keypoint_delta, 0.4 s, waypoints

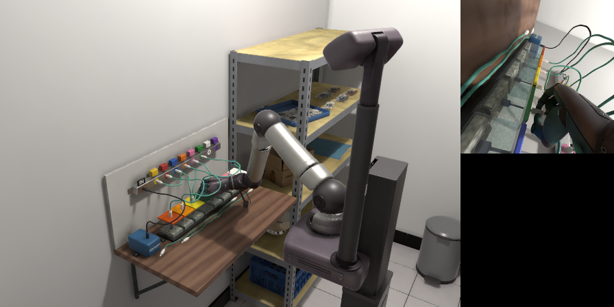R -129 888 1585, -80 30 52, -58 -14 -80, 0, tips 16 36 105, 19 56 107, 6 45 62, -10 43 56, -22 42 51. Base. Camera 1854, 0 41 91, 100 0 0

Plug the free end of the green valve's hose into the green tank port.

R499495506504525489504523490t504519489i504480487m500500500r500500500l501499501 B500500500
